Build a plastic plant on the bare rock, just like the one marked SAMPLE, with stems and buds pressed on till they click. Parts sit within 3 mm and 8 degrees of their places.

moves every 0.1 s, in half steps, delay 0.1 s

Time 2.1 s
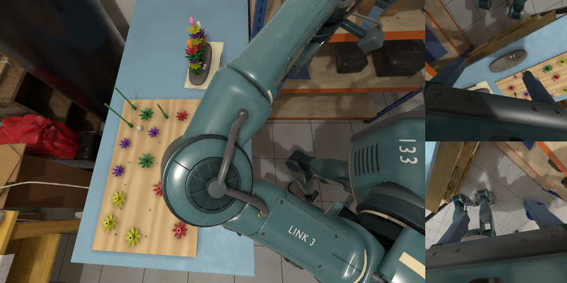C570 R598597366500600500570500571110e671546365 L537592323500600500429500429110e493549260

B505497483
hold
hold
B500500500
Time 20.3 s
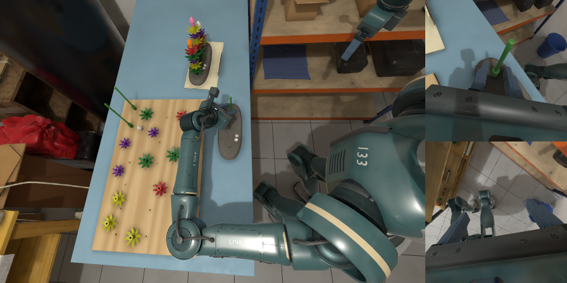C570 R602622368501600500573500568110e676571364 L503657340553564555572500431030e474625235

L451454446
L450466427
L452482414500498500500
L457496404
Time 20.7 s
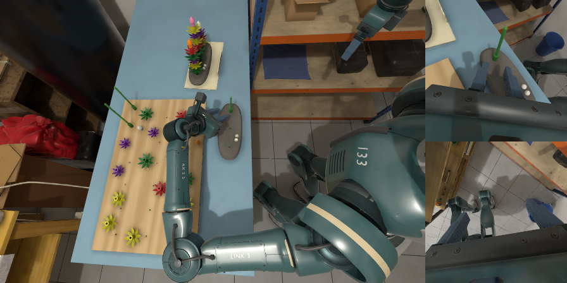C570 R602622368501600500573500568110e676571364 L494649329553564556572501431030e474621224

L459502402499498498500
L461506401499498498500
L461506403500496500500
L461506401
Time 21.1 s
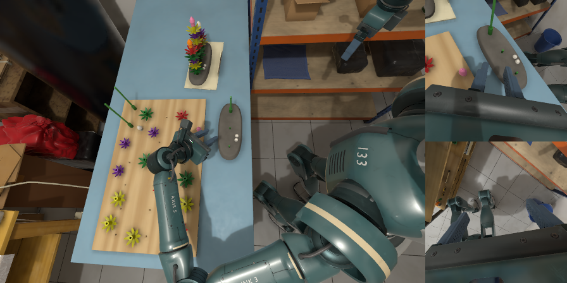C570 R602622368501600500573500568110e676571364 L485649309552564557574500432030e479619206

L461506401498498501500
L459506402
L461508401500498500500
L461506403500496500500
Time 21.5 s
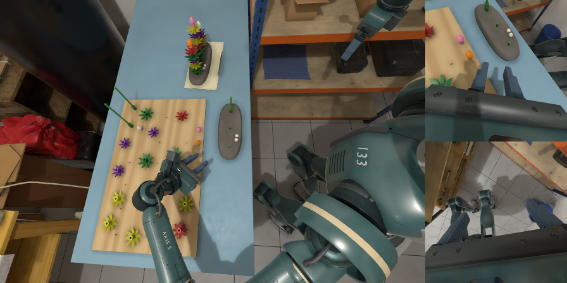C570 R602622368501600500573500568110e676571364 L477650288550565557575500434030e487615191

L461506401
L461506401499498498500
L461508401499498498500
L463506411500498500500
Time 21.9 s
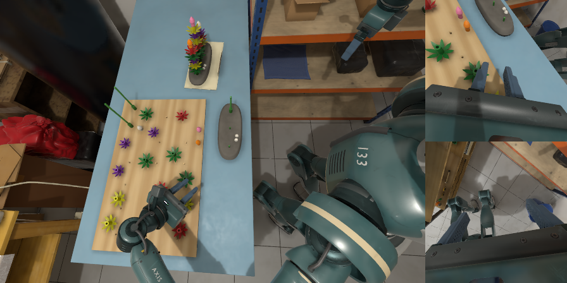C570 R602622368501600500573500568110e676571364 L469651267549564559577500436030e494610182

L469504424e518496482
L482504453
L492502481
L499502496
